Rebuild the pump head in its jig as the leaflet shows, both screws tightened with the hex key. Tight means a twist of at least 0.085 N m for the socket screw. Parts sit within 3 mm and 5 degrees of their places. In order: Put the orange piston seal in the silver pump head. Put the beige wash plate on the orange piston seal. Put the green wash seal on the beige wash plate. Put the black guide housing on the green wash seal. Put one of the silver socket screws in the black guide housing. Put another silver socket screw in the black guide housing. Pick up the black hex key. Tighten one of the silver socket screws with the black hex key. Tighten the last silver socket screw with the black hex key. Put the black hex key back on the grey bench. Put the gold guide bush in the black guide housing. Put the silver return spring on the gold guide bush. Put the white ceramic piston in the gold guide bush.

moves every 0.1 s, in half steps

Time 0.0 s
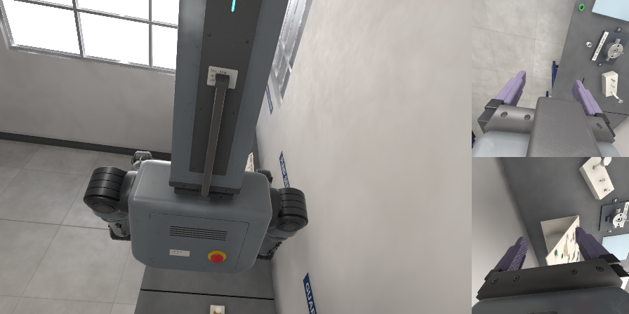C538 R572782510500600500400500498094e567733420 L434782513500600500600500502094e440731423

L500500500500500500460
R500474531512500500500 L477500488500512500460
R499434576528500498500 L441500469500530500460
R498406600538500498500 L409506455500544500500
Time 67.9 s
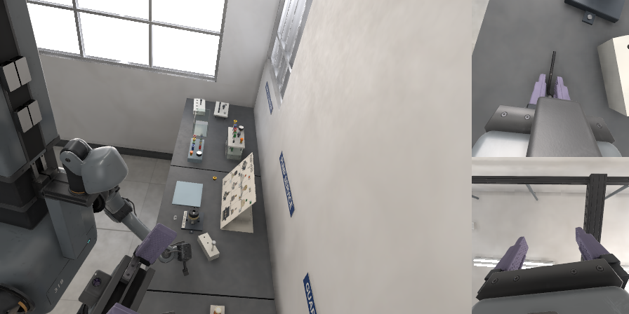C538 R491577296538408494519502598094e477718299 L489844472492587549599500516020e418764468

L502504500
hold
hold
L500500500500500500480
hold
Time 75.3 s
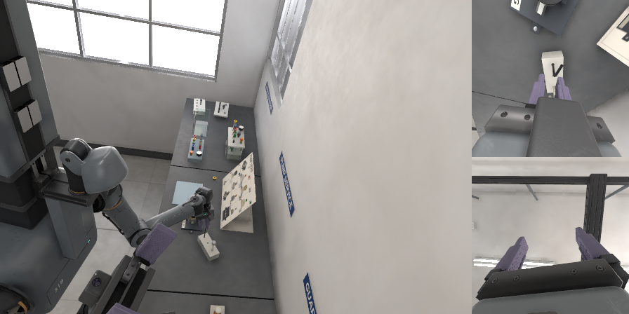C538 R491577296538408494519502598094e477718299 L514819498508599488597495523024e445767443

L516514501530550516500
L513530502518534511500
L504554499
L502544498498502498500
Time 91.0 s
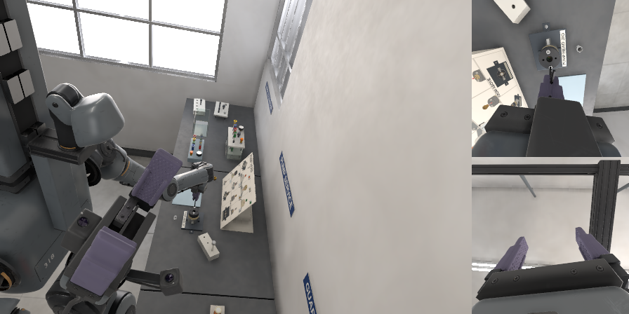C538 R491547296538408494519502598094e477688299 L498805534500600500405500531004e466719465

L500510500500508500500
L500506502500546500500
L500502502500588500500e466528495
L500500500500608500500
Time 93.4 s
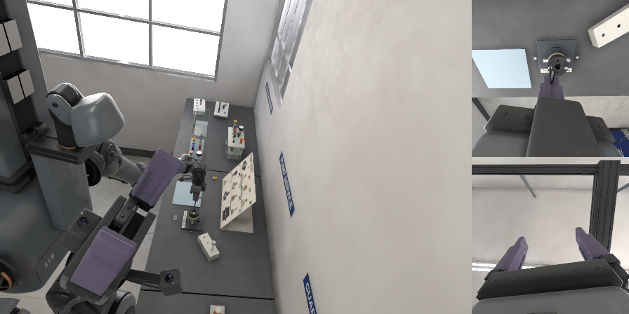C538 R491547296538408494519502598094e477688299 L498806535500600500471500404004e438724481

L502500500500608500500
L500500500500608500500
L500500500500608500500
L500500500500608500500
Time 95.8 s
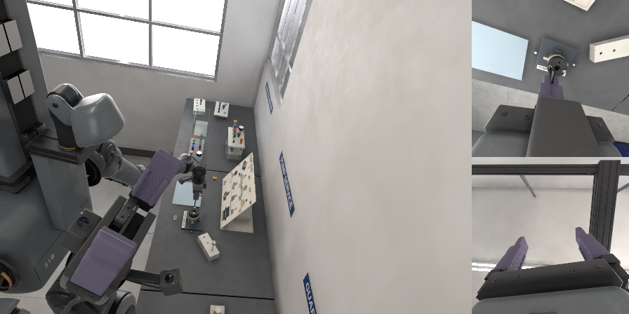C538 R491547296538408494519502598094e477688299 L498804535501600499525499403004e438725479

L500500500502392502500
L498500500500392502500
L500500500500392500500
L500500500500394500500
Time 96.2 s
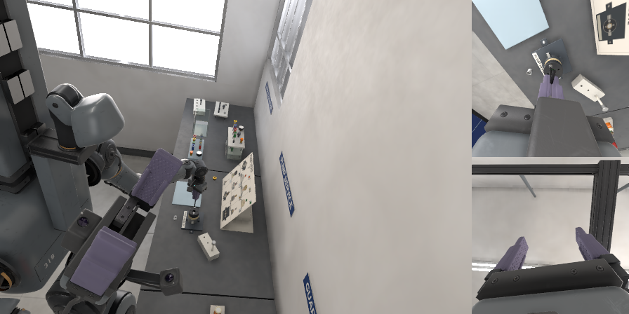C538 R491547296538408494519502598094e477688299 L498804535500600499589500454004e440730471

L500500500500394500500
L500500502502392500500
L500500500500392502500
L500500500500392502500
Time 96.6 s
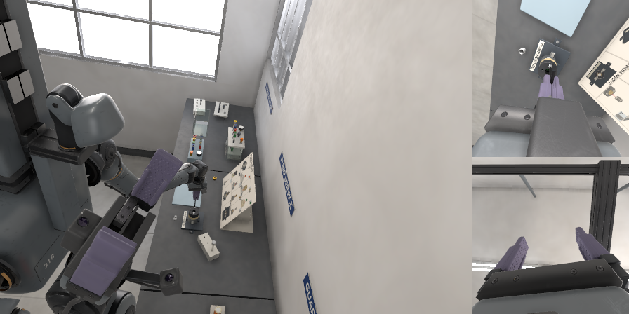C538 R491547296538408494519502598094e477688299 L498804535500600499594500535004e442731466

L500500500500392502500
L500500498500394500500
L500500500500394500500
L500500500500392502500
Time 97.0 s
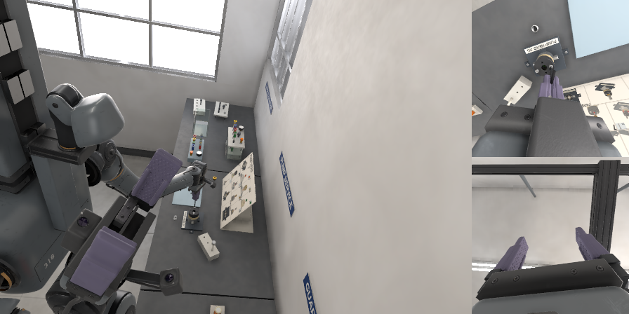C538 R491547296538408494519502598094e477688299 L498804534501600499537501593004e447731463

L500498500500392502500
L500500500500392502500
L500500500500392502500
L500498502500394502500e533482503
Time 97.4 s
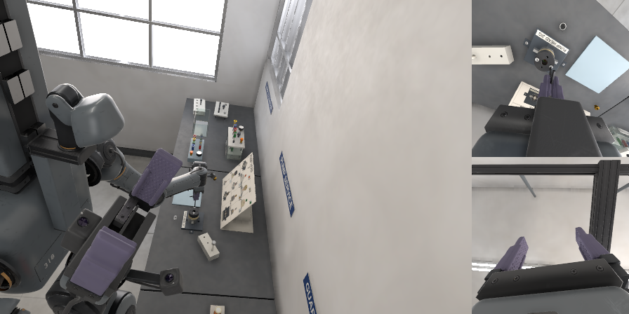C538 R491547296538408494519502598094e477688299 L498804534501600500455501589004e454727463

L500500500500394502500
L500502500500392502500
L502500500500400500500
L500498500500440500500
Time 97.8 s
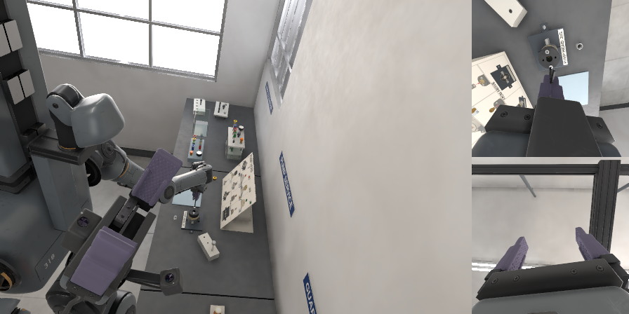C538 R491547296538408494519502598094e477688299 L498804534501600500406501534004e463722464

L500500498500480502500
hold
hold
L500502502
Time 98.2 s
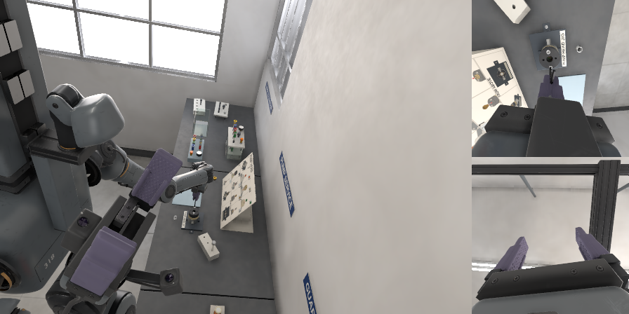C538 R491547296538408494519502598094e477688299 L498804534500600500405500530004e464721465

L500508500
L500510500
L500508500500508500500
L500504500500548498500e476518495
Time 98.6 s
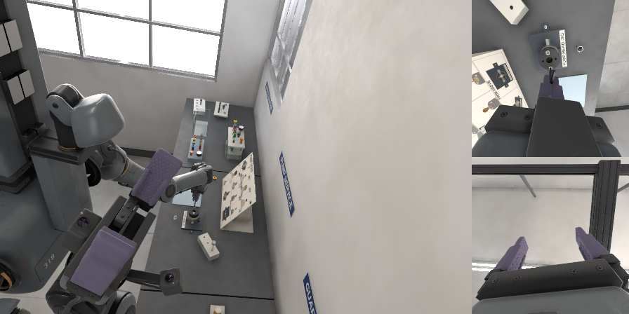C538 R491547296538408494519502598094e477688299 L498806534500600500407500538004e464721465

L500502500500590498500
L498502500502606500500
L500502500502608500500
L500502500500610500500
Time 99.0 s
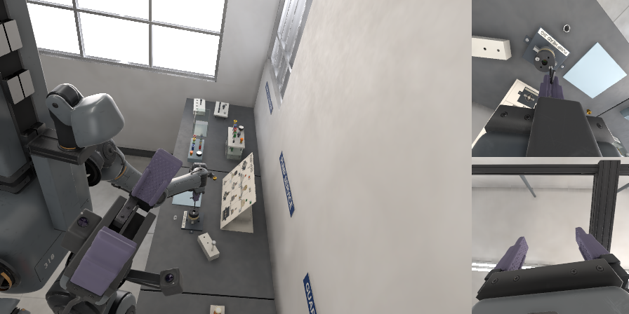C538 R491547296538408494519502598094e477688299 L498806534500600500463500593004e456727463

L500502500500610500500
L498500500500610500500
L498500500500610500500
L500500502500608500500
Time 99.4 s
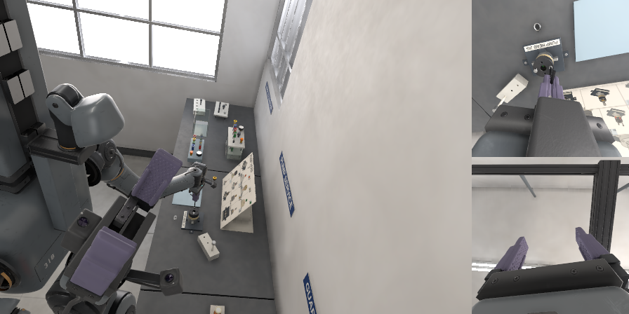C538 R491547296538408494519502598094e477688299 L498806535500600500546500589004e448730463

L500500502500608500500
L500500502500610500500
L498500502502608500500
L500502502502608500500e475500519
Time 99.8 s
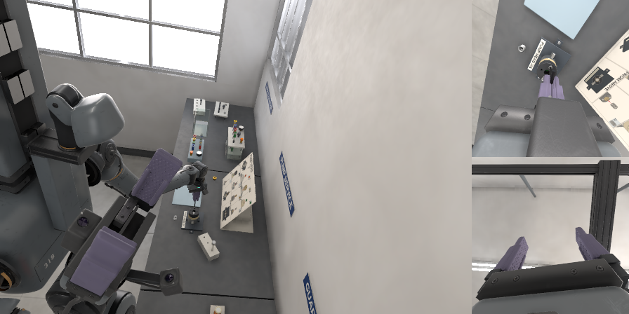C538 R491547296538408494519502598094e477688299 L498806535500600500597500525004e443731465

L500502502502608500500
L500500502500608500500
L500500502500608500500
L500500502502610500500
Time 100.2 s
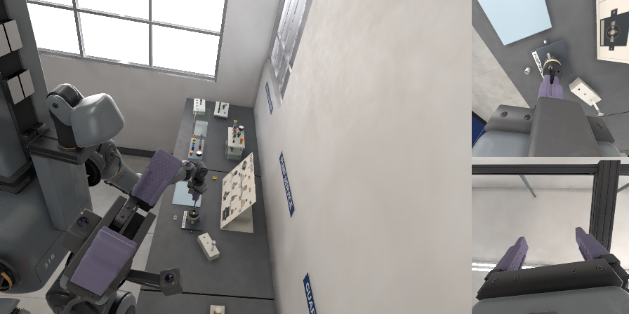C538 R491547296538408494519502598094e477688299 L498806535500600500583500444004e440730471

L502500502502608500500
L502500502500608500500
L502500500500608500500
L502500500500608498500
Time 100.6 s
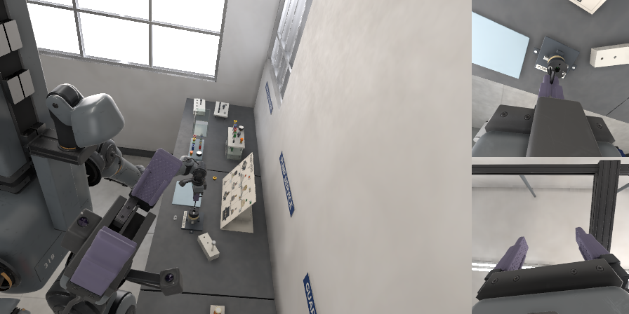C538 R491547296538408494519502598094e477688299 L498806535500600500513500401004e439726479

L502500500500608498500
L502500500500610500500
L500500500502608500500
L500500500500608500500
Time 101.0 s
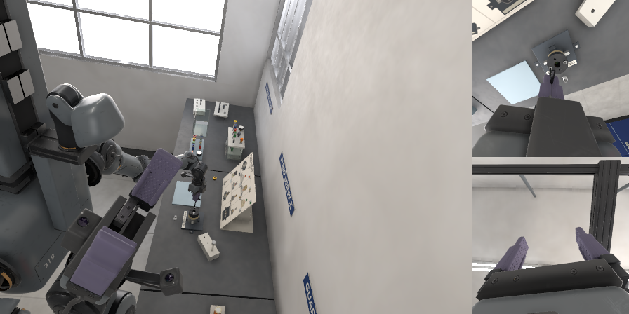C538 R491547296538408494519502598094e477688299 L498806534500600500434500425004e438719487

L500500500500608500500
L500500500502608500500
L500500500502608500500
L500500500502610500500
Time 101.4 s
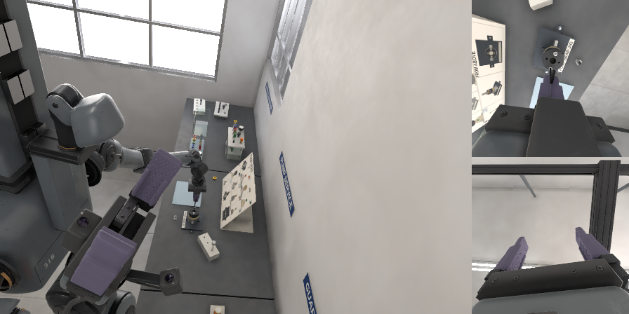C538 R491547296538408494519502598094e477688299 L498806534500600500400500499004e439713494

L500500500502602500500
L500500500500562500500
L500500502500520500500
hold
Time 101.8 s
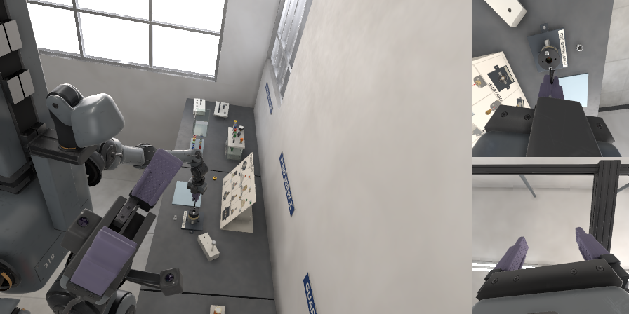C538 R491547296538408494519502598094e477688299 L498806534500600499407500537004e440709496

hold
L500494500502492500500e493508495
L500488500502480500500e491510496
L502490502500446500500e494512491
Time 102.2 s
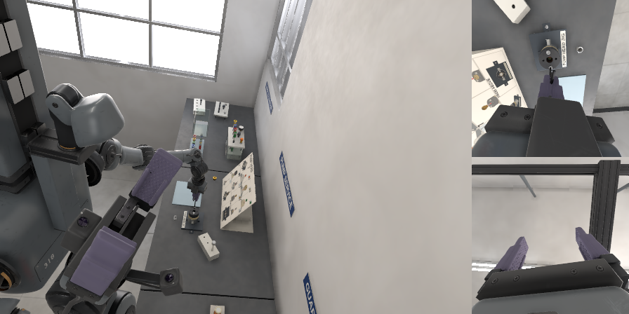C538 R491547296538408494519502598094e477688299 L498805534500600500403500525004e439711496

L502494502500410500500
L502498498500394500500
L500500500500392500500
L500500502500392500500
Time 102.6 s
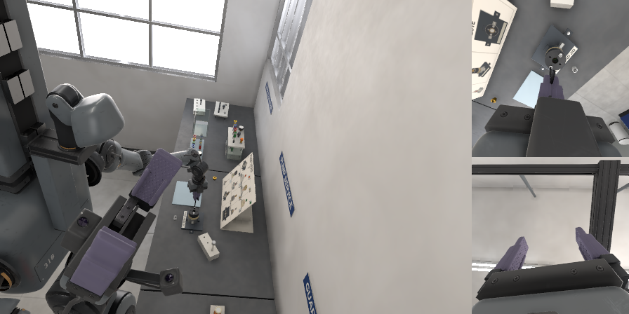C538 R491547296538408494519502598094e477688299 L498804535500600500415500447004e438715492

L500500500500392500500e498528472
L500500500500390500500
L500502500500392500500
L500500502500392500500
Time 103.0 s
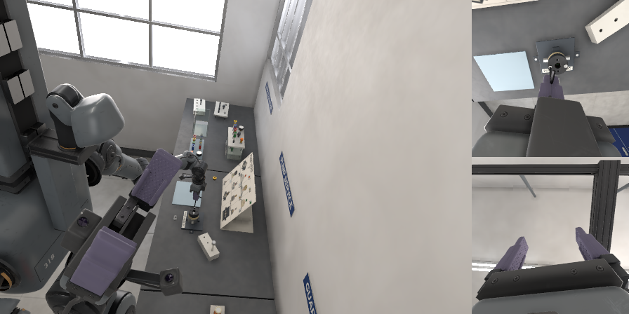C538 R491547296538408494519502598094e477688299 L498804535500600500483500401004e438721485

L500500502500392500500
L500500500500392500500
L500500500500394500500
L498500500500392500500
